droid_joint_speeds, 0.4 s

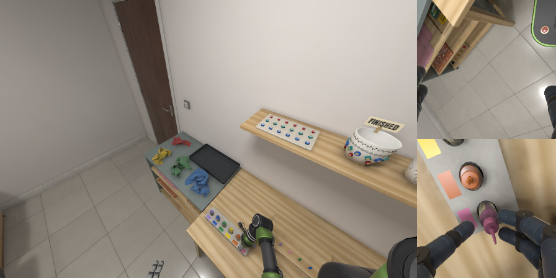R joints 11 -13 91 26 -101 49, 329 -231 860, 4 -8 -100, 49 -87 9, 25, tips 0 -22 146, 12 20 146, -12 20 147. L joints -6 -56 137 0 -92 1, 166 212 1011, 48 -5 -88, -87 8 -48, 126, tips 0 75 145, 12 -74 147, -12 -74 147. Torso joints 829. Base. Camera 115 -3 1845, 76 -3 -65, -4 -100 0

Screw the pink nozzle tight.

[0.05, 0.10, -0.23, 0.03, 0.04, -0.09, 0.73, 0.000, 0.000, 0.000, 0.000, 0.000, 0.000, 0.000, 0.000, 0.000, 0.00, 0.00, 0.00, 0.00, 0.00, 0.00, 0.00, 0.000, 0.000, 0.000, 0.000, 0.000, 0.000, 0.000, 0.000, 0.000, 0.000, 0.000, 0.000, 0.000]
